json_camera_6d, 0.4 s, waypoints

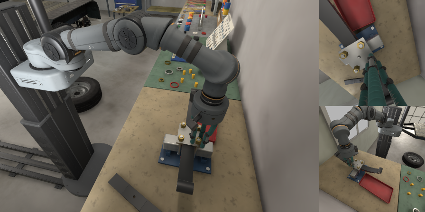R 143 125 618, -3 74 68, 100 1 3, 28. Base. Camera 669, 2 -73 -68
{"arm": {"position": [0.143, 0.125, 0.618], "rotation": [-0.013, -0.677, 0.736, 1.000, 0.010, 0.027], "gripper": 0.028}, "base": [0.000, 0.000, 0.000]}

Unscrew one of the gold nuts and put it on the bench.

{"arm": {"position": [0.143, 0.124, 0.619], "rotation": [0.734, -0.445, 0.513, 0.679, 0.511, -0.528], "gripper": 0.028}, "base": [0.000, 0.000, 0.000]}
